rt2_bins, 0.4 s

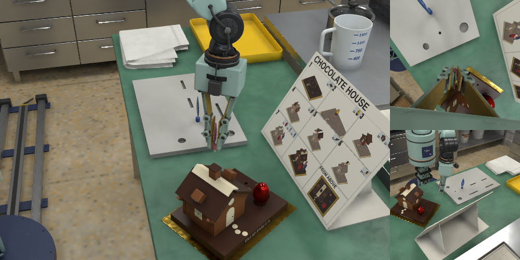R 800 -259 88, -7 -9 -99, 86 -52 -1, 13. Camera 512 -1253 909, 18 78 -61, 97 -23 0

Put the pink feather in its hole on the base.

0 130 60 128 125 130 55 242
